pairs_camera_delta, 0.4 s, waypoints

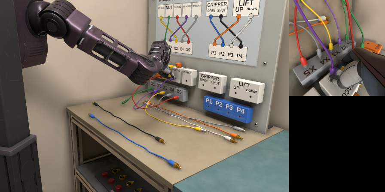R 140 -90 1250, 74 53 41, -57 18 80, 2, tips 14 30 104, 14 50 105, 5 38 53, -9 36 47, -18 35 43. Base. Camera 408, 1 -96 -28

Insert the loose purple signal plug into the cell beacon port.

position x=+11 y=-2 z=+4 rotation rx=+0.1 ry=+0.2 rz=-0.2 grip=-2 thumb thumb_x=+2 thumb_y=+25 thumb_z=-12 index index_x=+5 index_y=-27 index_z=-14 middle middle_x=+0 middle_y=+0 middle_z=+0 ring ring_x=+0 ring_y=-1 ring_z=+0 little little_x=+0 little_y=+0 little_z=+0 | base forward=+0 left=+0 turn_left=+0.0
